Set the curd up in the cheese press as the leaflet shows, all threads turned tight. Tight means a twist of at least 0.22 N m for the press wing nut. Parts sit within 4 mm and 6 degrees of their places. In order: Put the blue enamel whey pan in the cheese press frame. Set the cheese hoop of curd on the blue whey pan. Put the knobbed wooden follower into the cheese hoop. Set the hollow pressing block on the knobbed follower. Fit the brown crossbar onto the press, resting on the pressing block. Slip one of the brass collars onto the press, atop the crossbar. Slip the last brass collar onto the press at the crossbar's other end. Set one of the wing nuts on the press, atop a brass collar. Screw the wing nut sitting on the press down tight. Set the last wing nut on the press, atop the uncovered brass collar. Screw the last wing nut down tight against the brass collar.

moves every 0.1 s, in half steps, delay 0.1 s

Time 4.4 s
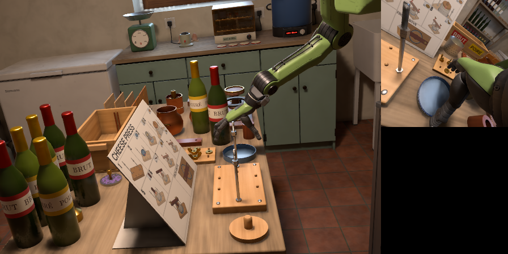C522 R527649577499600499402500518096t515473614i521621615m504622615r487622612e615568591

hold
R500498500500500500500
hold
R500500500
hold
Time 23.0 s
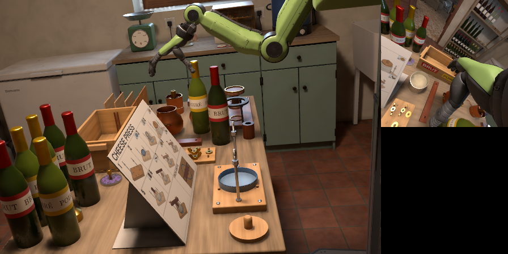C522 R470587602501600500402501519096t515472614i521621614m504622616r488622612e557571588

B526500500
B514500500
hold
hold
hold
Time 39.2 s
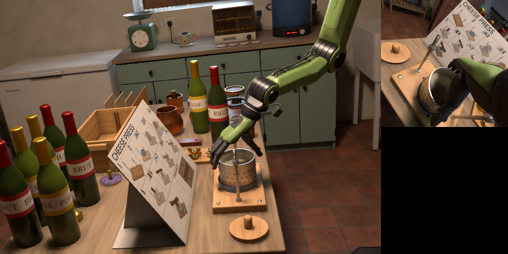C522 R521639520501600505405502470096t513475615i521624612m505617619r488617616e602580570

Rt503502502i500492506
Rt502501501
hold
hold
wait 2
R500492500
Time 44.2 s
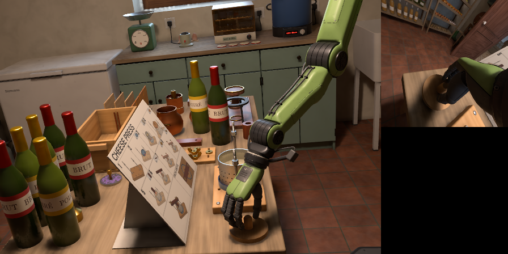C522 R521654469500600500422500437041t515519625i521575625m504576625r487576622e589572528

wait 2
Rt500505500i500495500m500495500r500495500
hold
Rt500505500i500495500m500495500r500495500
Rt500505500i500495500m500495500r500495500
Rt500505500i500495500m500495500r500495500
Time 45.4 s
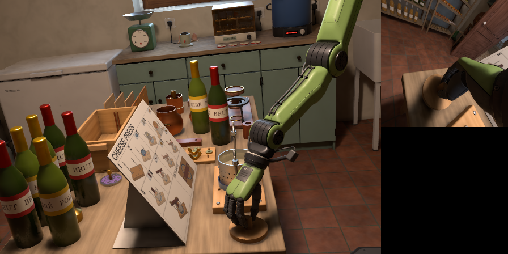C522 R521654469500600500422500437017t515530625i521563626m504561625r487562622e588572528

Rm500495500r500495500
Rt500508498i500495498m500499499r500494500
Rt501517496i500490497m500498498
Rt502520495i500490497
Rt502518495m500496498
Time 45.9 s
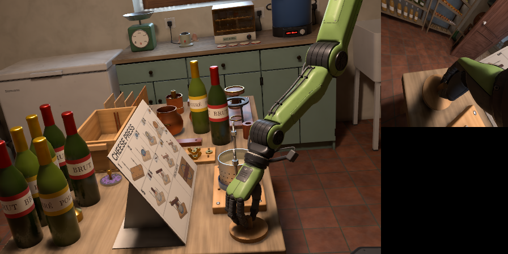C522 R521654469500600500422500437014t515532624i521562626m504560625r487554622e589572528

Ri499489497
Ri499488496m501495498
Ri499487496
Rt502517495
Rt502518494
hold
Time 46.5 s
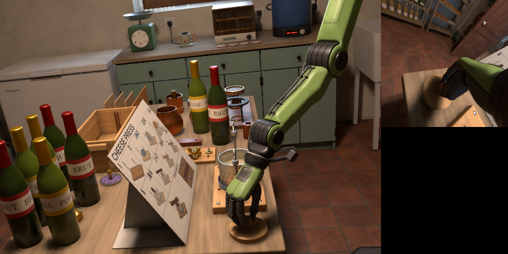C522 R521654469500600500422500437014t515532625i521562626m504560625r487554622e589572528

R500496500t502519494m500494498
R500488500i499486495
R500482500t503520493
R500476500
R499464501
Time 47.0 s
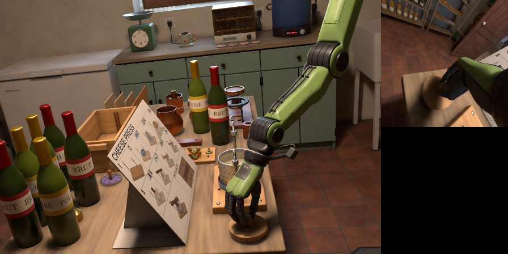C522 R521651469500600500422500437014t515532624i521562626m504560625r487554622e590573529

R496446501500502497500t503522492i499485494m501494497
R489426503500506497500
R480406506499508499500
R475396512499510499500
R472394517497512500500
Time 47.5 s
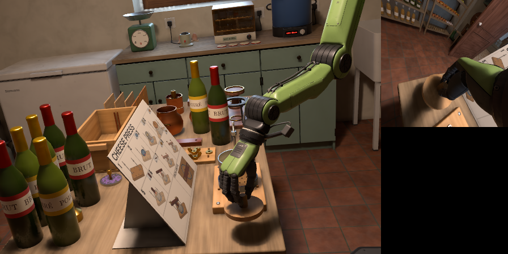C522 R518632470501600499420500441014t515532624i522562626m504560625r487554622e592575533

R473394522496512501500
R475396529497514503500
R479404544497518503500
R485418564497522503500
R493442585501524501500
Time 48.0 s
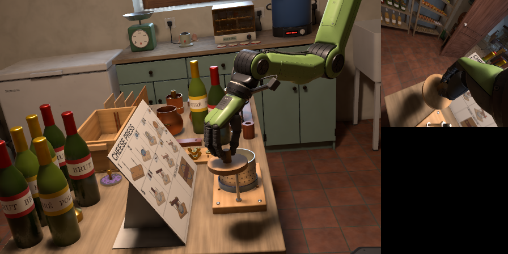C522 R512604479499600496412497453014t515533624i522562626m504560625r487554622e588575540

R500466600504524501500
R506488609509522503500
R510504610509522503500
R517524600507520501500
R525548586506516500500
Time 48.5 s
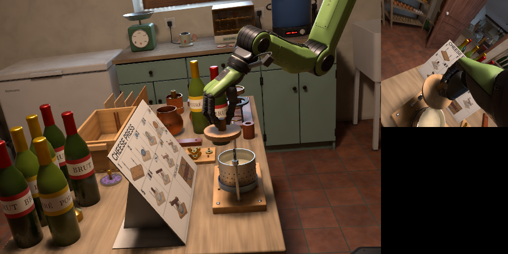C522 R514600510496600502403497475014t515533624i522562626m504560625r487554622e591577563

R529566567503512497500
R530576546500510494500
R524572527497506494500
R513558513496504496500
R506536506
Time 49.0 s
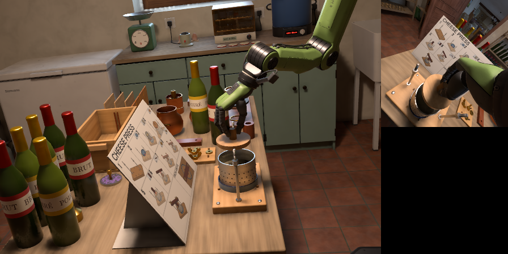C522 R521617521500600501402500483014t515533624i522562626m504560625r487554622e600578575

Rt504521493i498484495m500493497
hold
hold
hold
R501500499499500501500
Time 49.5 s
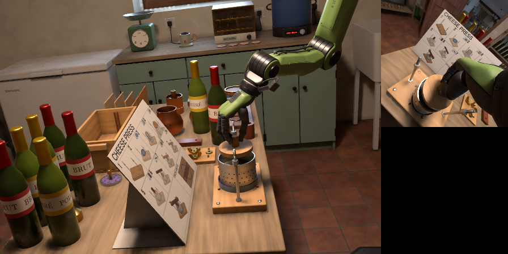C522 R521620522500600501401500483014t516532625i521562626m504560625r487554622e601578575

hold
hold
R500498500
R499506499499502499500
R497518500494504500500
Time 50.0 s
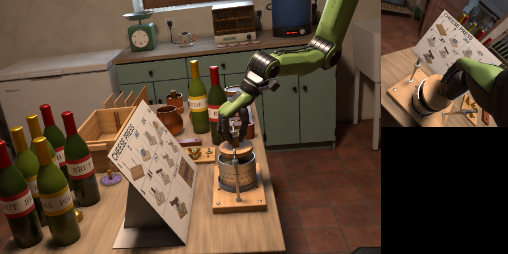C522 R521621521500600499401500484014t516532625i521562626m504560625r487554622e601578575

R497530500t501521493m500494498
R499536501497498500500
R500538500499496501500
R500538500499496501500
R497532500500496500500
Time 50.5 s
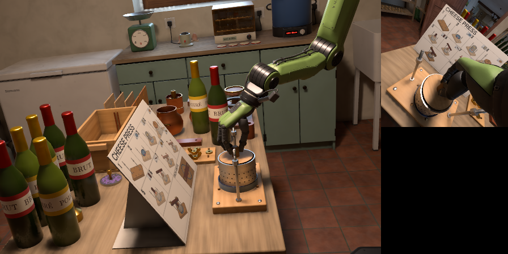C522 R521631521499600496402499483014t516532625i520562626m504559625r487554622e603579574

R497526500
R499516499
R500506500
hold
hold
hold
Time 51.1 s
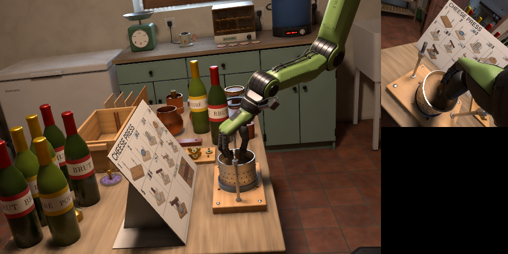C522 R520634521500600497402499482016t516530625i521562626m503559626r487554622e603579573

hold
Rt500511497i500492498m500497499
Rt500499500i500499500m500499500
Rt500498500i500501500m500502500r500502500
Rt500498500i500503500m500503500r500503500
Rt500497500i500504500m500504500r500505500
Rt500494499i500507499m500508500r500512500
Rt500489499i500511499m500513500r500517500
hold
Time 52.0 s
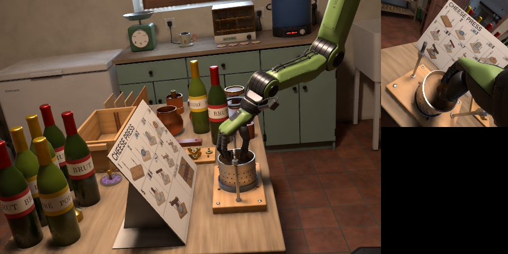C522 R520634522500600497402499482031t515523624i521570626m503569625r487567622e603579573

Rt500495500i500505500m501507500r500509500
hold
hold
hold
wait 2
R500492500
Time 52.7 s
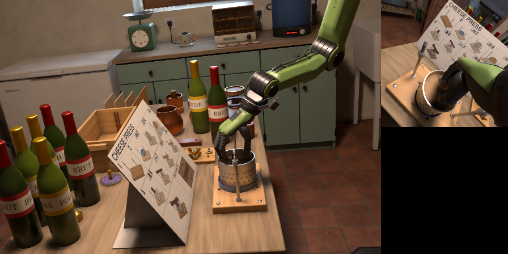C522 R520634521500600497402499482042t515518624i521575626m504576626r487576622e603579573

R500476500500502500500
R500458500499504501500
R501442501497508503500
R502434518496514504500
R502432544492520509500
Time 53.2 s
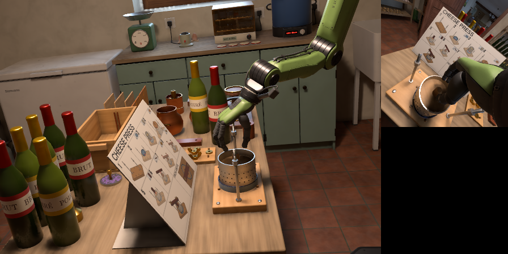C522 R520620524496600494401496490042t515518624i521575626m504576626r487576622e602577578

R504438568493520510500
R507450585499518510500
R510466593504518507500
R511486597509518503500
R517506597510518498500
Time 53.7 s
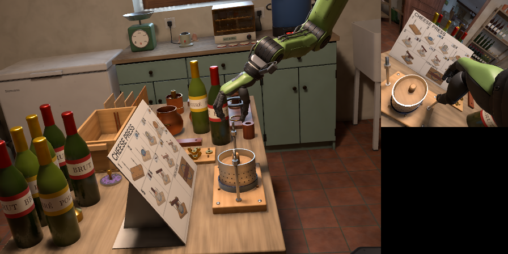C522 R523611546489599496401489506042t515518624i521575626m504576626r487576622e600564604

R524524593510518493500
R530536587508520491500
R535542584507522490500
R539546583506522491500
R541548581504520490500
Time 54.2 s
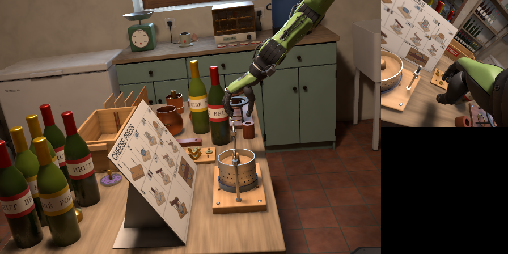C522 R532620570497600504403496524042t515518624i521575626m504576626r487576622e602550619

R541546581504520490500
R544544581503522491500
R541542584504522493500
R537538589504522496500
R528534592503522497500
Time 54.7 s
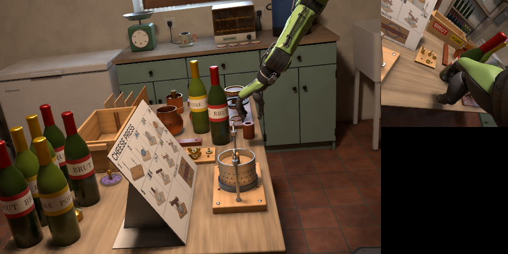C522 R544633596505600506411501545042t515518624i521575626m504576626r487576622e605542626

R514530595501522501500
R494524589499516504500
R479516577496510507500
R473512554494506506500
R479510527492502506500
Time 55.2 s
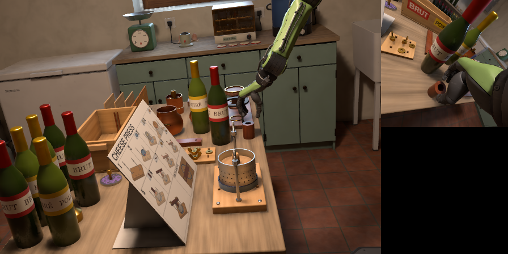C522 R542639615502600503416500555042t515518624i521575626m504576626r487576622e604536629

R489506509492500503500
hold
hold
hold
hold
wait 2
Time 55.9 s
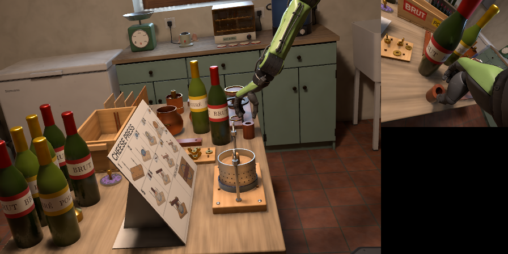C522 R540639616500600500416500555042t515518624i521575626m504576626r487576622e603536629

Rt500496500i500504500m500503500r500504500
Rt500490500i500510500m500510500r500510500
hold
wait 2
R500500500
R500504500
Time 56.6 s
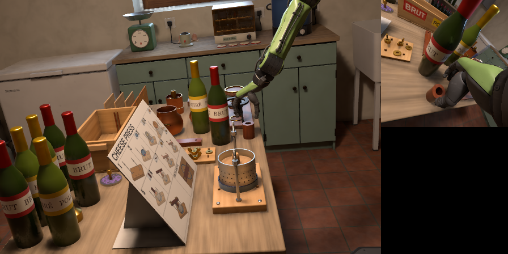C522 R540639616500600500416500555062t515509624i521585626m504585626r487586622e603536629

R499518501500506500500
R497534503501512501500
R499538501500516500500
R499532499500514500500
R499522499500512500500
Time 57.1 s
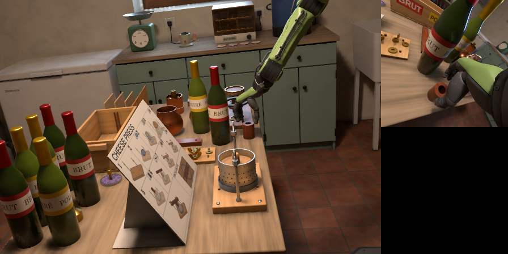C522 R540646617500600500422500562062t515508624i521585626m504585625r487586622e607546623

R500516500500510500500
R500512500500510500500
R500510500500508500500
R499508499500506500500
R500506500500506500500
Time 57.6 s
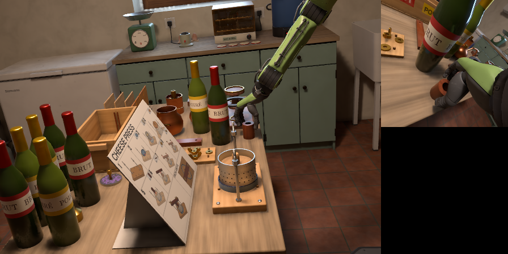C522 R540651617500600500428500569062t515508624i521585626m504585625r487586622e608551619

hold
R500500500
hold
R500500500
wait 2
Rt500506500i500496500m500496500r500496500
Rt500507500m500495500r500495500
Ri500496500m500495500r500495500
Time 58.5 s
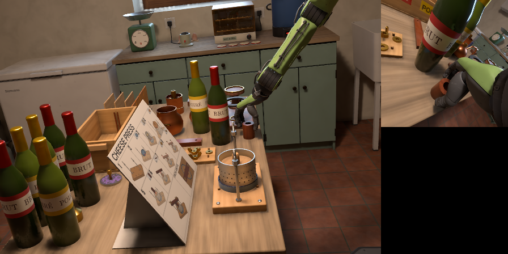C522 R540651617500600500429500570057t515511624i521583626m504584626r487584622e608552619

Rt500504500i500495500m500495500r500495500
Rt500504500i500495500m500495500r500495500
Ri500495500m500495500r500495500
Rt500504500i500495500m500495500r500495500
Rt500504500i500494500m500495500r500495500
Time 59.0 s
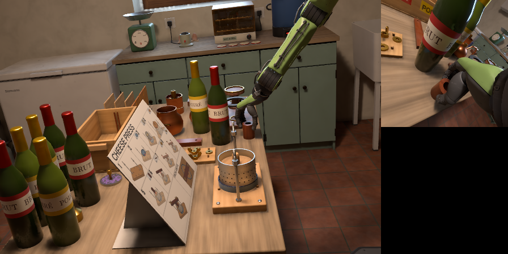C522 R540651617500600500429500570042t515518624i521575626m504575626r487575622e608552619

Ri500494500m500494500r500495500
Rt499499500i500494500m500499500r500495500
Rt500504499i500498499m500498499r500495500
Rt501514498i500495499m500497499
Rt502522495i500492497m500495498
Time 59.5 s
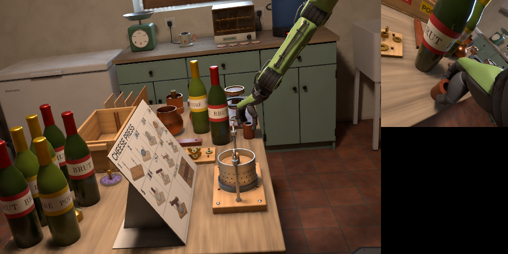C522 R540651617500600500429500570038t515518624i521571625m504573626r487568622e608552619

Rt501516497i500492498
Rt501515497i500491498m500493498r500498500
Ri499490498
hold
hold
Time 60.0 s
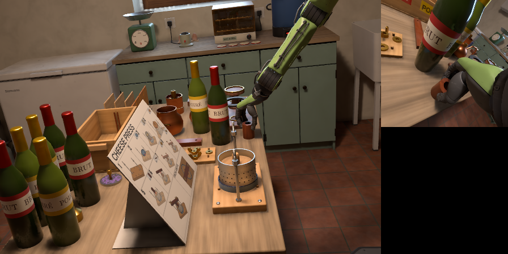C522 R540651617500600500429500570036t516521624i521571625m504573625r487565622e608552619

R500492500500496500500
R500484500500492500500
R500478500500488500500
R501478499501488499500
R503476497504492499500
